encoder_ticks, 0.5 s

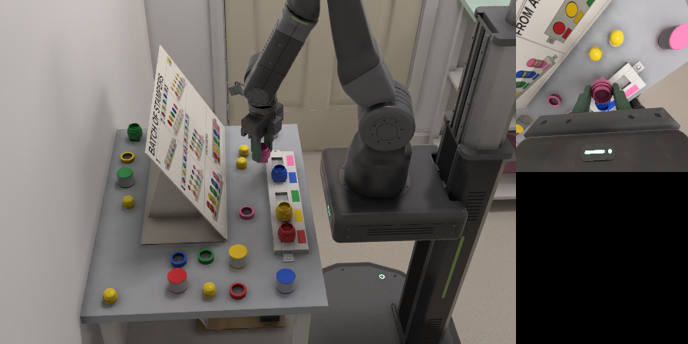R joints 9 30 126 1 24 -151, 318 -103 73, 0 1 -100, -62 -78 -1, 38. Torso joints 469. Base. Camera 385 1047 1013, -4 -75 -66, -100 5 0
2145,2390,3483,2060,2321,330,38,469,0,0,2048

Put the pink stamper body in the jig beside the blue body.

2236,2426,3535,2056,2230,231,33,469,0,0,2048
